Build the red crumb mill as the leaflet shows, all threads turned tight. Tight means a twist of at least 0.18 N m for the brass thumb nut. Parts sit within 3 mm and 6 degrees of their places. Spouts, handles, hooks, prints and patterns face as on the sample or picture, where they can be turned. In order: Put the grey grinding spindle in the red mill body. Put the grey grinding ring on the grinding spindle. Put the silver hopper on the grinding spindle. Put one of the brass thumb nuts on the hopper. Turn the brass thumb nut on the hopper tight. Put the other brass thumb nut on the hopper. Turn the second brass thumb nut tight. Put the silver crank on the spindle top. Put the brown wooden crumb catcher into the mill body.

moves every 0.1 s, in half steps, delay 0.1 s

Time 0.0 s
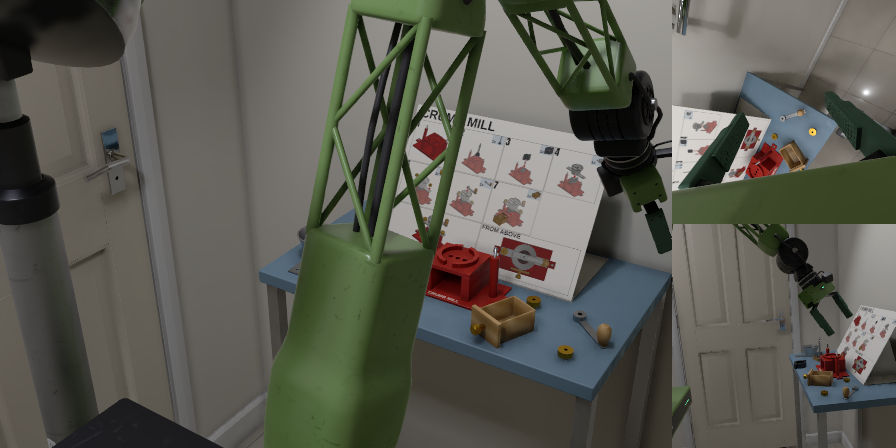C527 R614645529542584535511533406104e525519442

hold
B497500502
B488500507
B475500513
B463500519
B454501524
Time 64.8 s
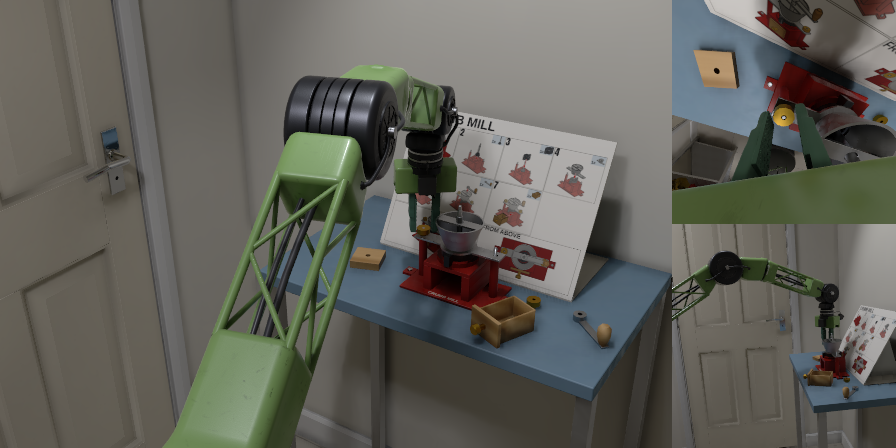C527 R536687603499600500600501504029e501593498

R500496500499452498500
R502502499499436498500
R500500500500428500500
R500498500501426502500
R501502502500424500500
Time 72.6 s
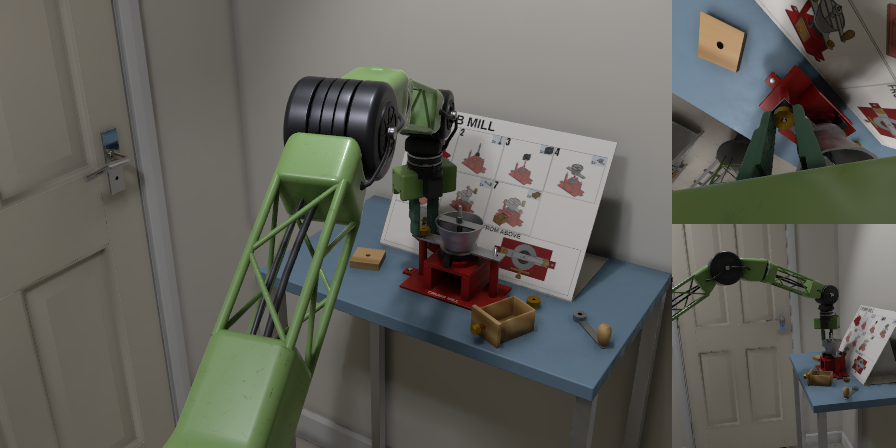C527 R536690603500600500594500534023e500594498

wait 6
R502500501
hold
hold
R500500500500500500500
hold
hold
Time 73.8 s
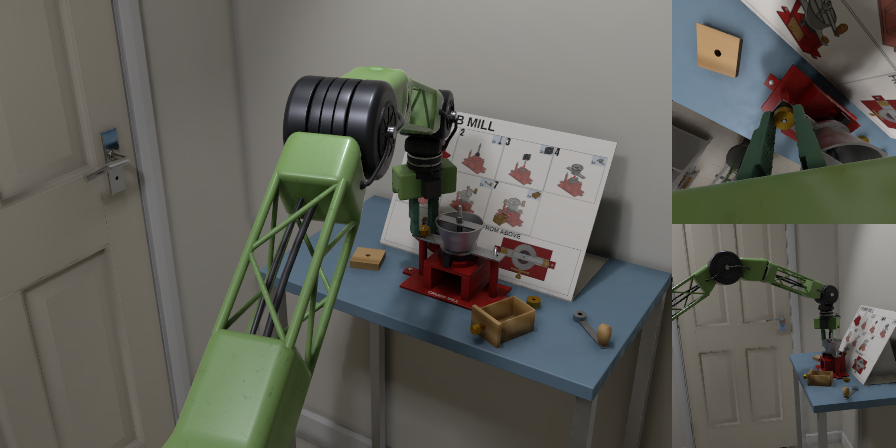C527 R536690603500600500596500529024e500593498

hold
R500500500500500500510
R500500500500500500505
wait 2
R500494500500502500500
R502482499
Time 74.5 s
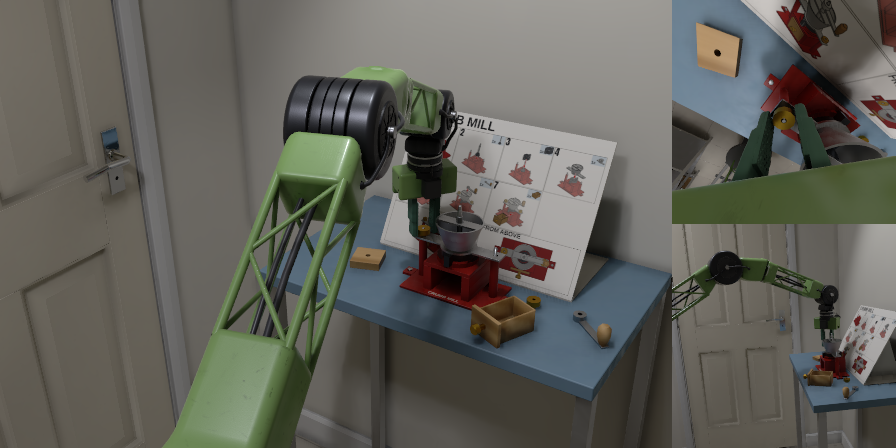C527 R536690603500600500596500529029e500593498

R502462499
R504440499
R507422496500498500500
R516412489500492500500
R532416480500484500500
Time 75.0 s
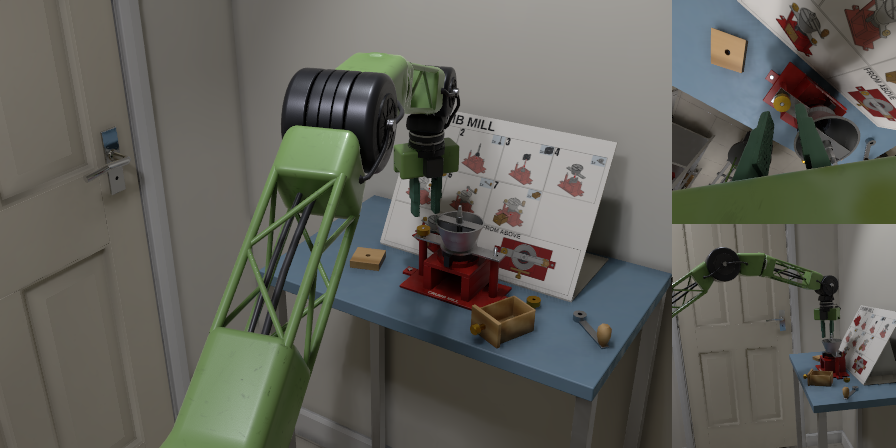C527 R537677602500600500596500529029e500589495

R557436467498478501500
R575464456498474501509
R582498452500470500500
R583518449500470500500
R582536451500470500500
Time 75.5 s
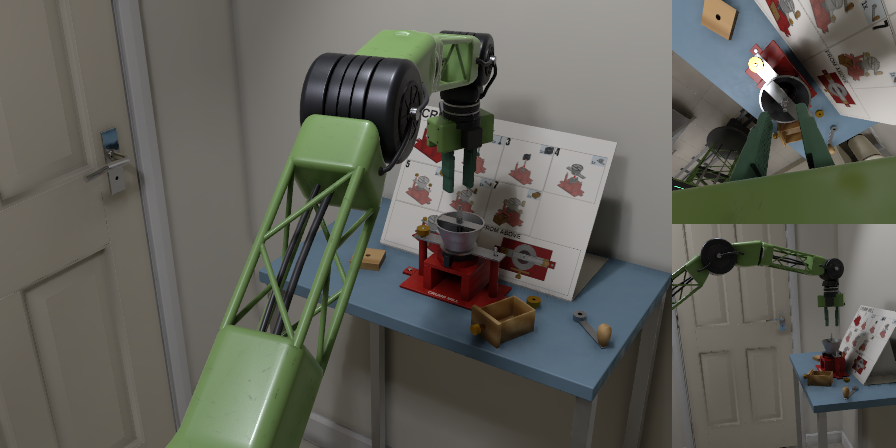C527 R553663593500600500587500549037e508583488

R576550453500470500500
R573556456500472500500
R568564460500472500500
R562572463499470498500
R553578468499472498500
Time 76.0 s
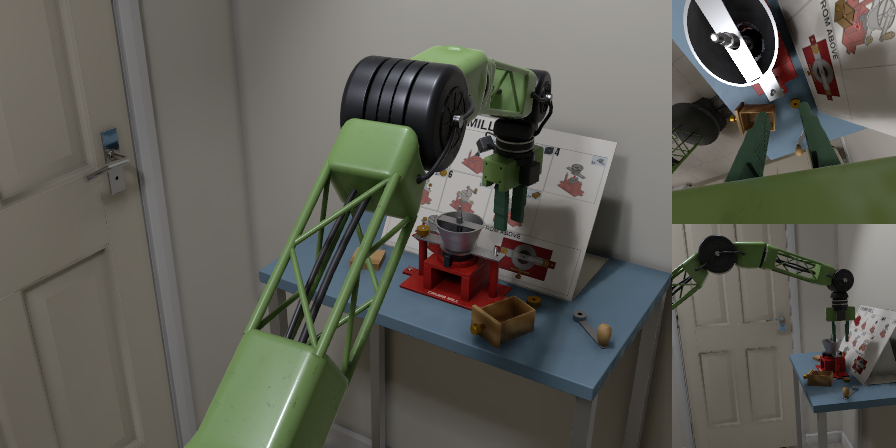C527 R574677580499600500570500571038e520584482

R543586475500476500500
R532590480500482500500
R518582489500490500500
R507566496500496500500
R502548499
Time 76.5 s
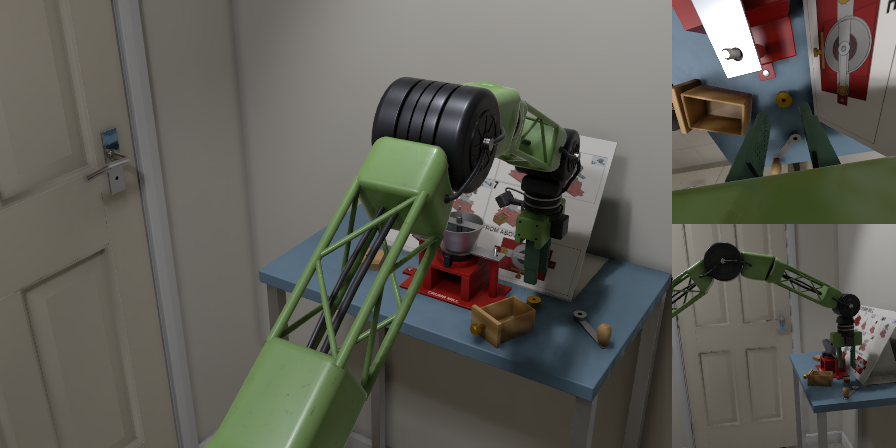C527 R584700574500600500555500584038e529591483

R500528500
hold
hold
hold
R500500500
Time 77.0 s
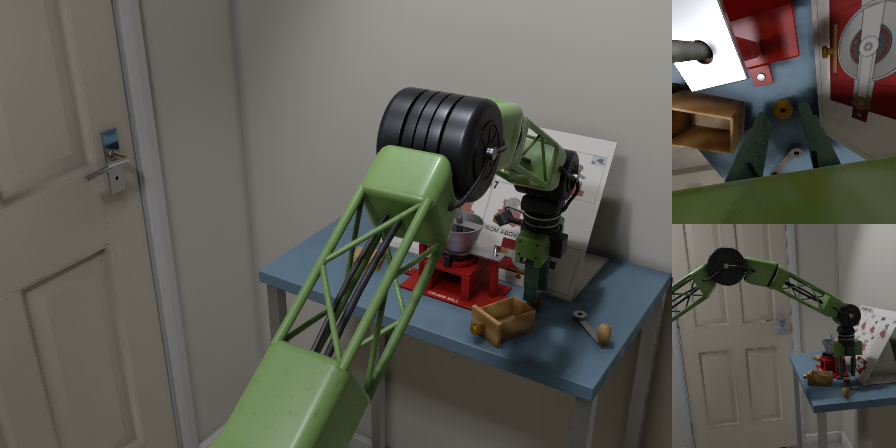C527 R584707574500600500555500584038e530594485

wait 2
R498500499
hold
R500500500
hold
R500502500
R500510500500498500500
R500524500
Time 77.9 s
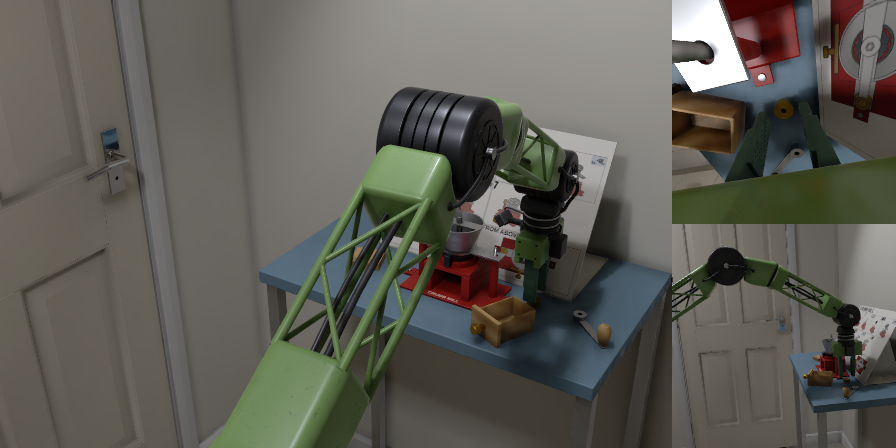C527 R584707574500600500554500584038e530594485

R500530500
R500526500
R500516500
hold
R500500500500500500478
